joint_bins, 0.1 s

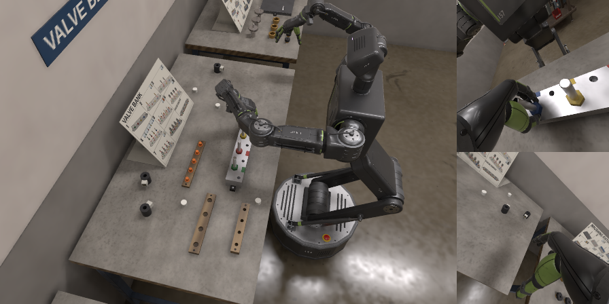R joints 107 105 -77 118 -89 82 -167, 334 -472 218, -1 -1 -100, 100 0 -1, 96, tips 15 -12 123, 23 106 124, 6 106 125, -10 40 66, -21 39 60. L joints 86 3 -88 55 121 -102 -110, 453 -18 65, 1 -2 -100, 96 28 0, 20, tips 13 -30 123, 24 -65 125, 6 -64 125, -10 -43 56, -22 -42 51. Torso joints 351. Base. Camera 281 1034 1212, 15 -59 -80, -97 -24 -1

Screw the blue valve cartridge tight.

127 129 126 129 127 125 128 255 128 128 128 128 128 128 128 128 128 128 128 128 128 128 128 129 116 121 118 117 113 88 13 128 128 128 128 128 128 128 128 128 128 128 128 128 128 128 131 128 128 128
